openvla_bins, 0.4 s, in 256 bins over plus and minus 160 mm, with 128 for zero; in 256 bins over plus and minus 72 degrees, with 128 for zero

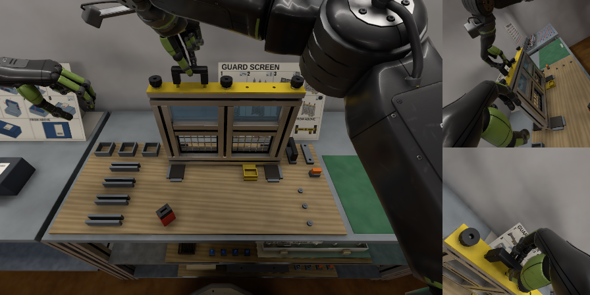R -77 -192 488, 29 61 73, 1 -77 64, 13, tips 14 34 124, 23 61 125, 6 62 125, -10 42 56, -22 41 51. L -320 -86 453, 32 53 79, -88 46 4, 43, tips 15 -18 125, 24 -76 125, 6 -75 125, -10 -41 66, -22 -39 60. Base. Head 0 49. Camera 626, 0 -66 -75

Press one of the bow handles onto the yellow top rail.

128 131 131 128 128 128 0 127 127 129 127 127 128 128 128 128 128 129 127 128 129 128 128 128 128 128 128 128 115 128 128 128 128 128 128 128 128 128 128 128 128 128 128 128 128 128 128 128 128
